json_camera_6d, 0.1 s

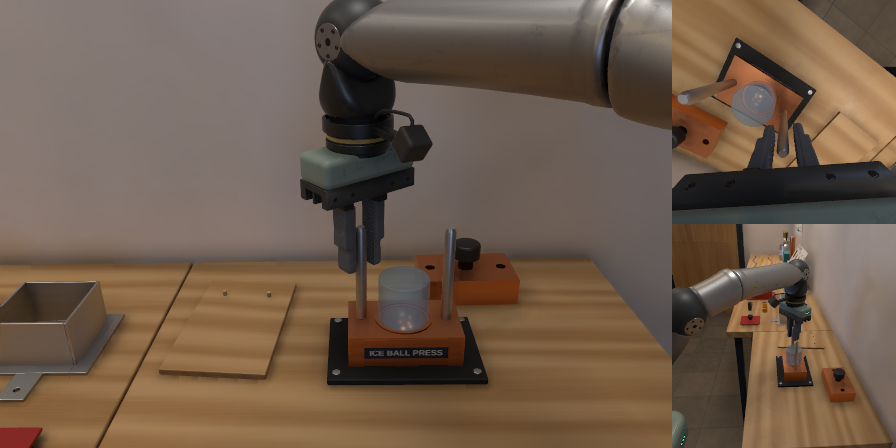R 25 34 626, 3 91 40, -81 26 -53, 22. Base. Camera 409, -2 -91 -40
{"arm": {"position": [0.025, 0.034, 0.626], "rotation": [0.587, 0.311, -0.748, -0.809, 0.257, -0.528], "gripper": 0.022}, "base": [0.000, 0.000, 0.000]}

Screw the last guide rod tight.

{"arm": {"position": [0.026, 0.033, 0.626], "rotation": [0.668, 0.282, -0.688, -0.743, 0.289, -0.603], "gripper": 0.022}, "base": [0.000, 0.000, 0.000]}
